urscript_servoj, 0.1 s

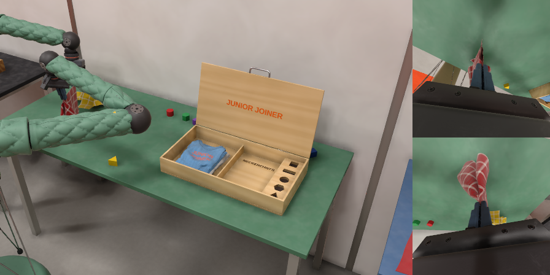R joints 83 40 -72 131 82 -98 64, 594 -54 227, 22 10 -97, -42 91 0, 2. L joints 110 29 -107 101 120 -79 -89, 714 2 226, -22 -10 -97, 42 -91 0, 2. Torso joints 602. Base. Camera -536 -1528 1172, 71 43 -56, 52 -85 0
servoj([1.4557, 0.6901, -1.2560, 2.2806, 1.4291, -1.7056, 1.1107]) # right
rq_move(250) # right
servoj([1.9278, 0.4990, -1.8702, 1.7687, 2.0977, -1.3810, -1.5513]) # left
rq_move(250) # left
set_torso([0.602])
set_base([0.000, 0.000, 0.0000])

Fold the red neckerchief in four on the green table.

servoj([1.4578, 0.7425, -1.2298, 2.2666, 1.4675, -1.6855, 0.9456]) # right
rq_move(244) # right
servoj([1.9484, 0.4830, -1.8769, 1.7538, 2.1199, -1.3590, -1.4600]) # left
rq_move(245) # left
set_base([0.000, 0.000, -0.0002])
